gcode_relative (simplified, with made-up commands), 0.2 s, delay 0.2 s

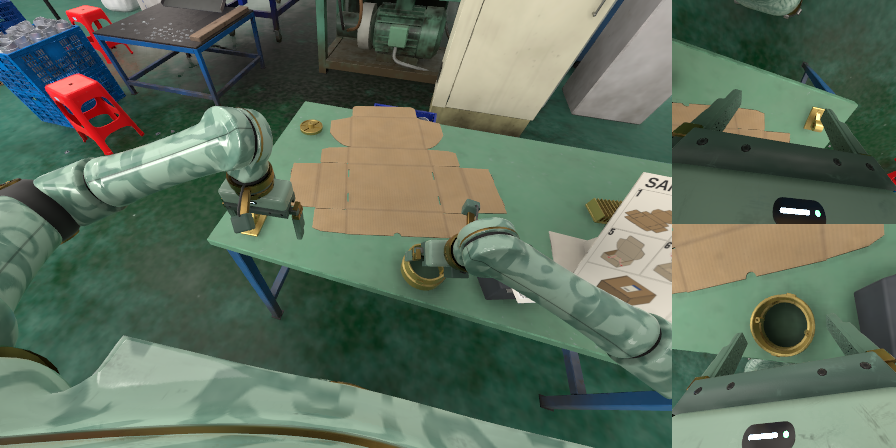R 437 -151 93, 41 9 -91, 19 -98 -1, 110. L 382 200 188, 1 -1 -100, 0 100 -1, 110. Base. Head 11 54. Camera 122 15 609, 57 11 -81, 20 -98 0

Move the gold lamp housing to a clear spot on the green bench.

T1 G91 G1 X0.3 Y0.8 Z-9.8
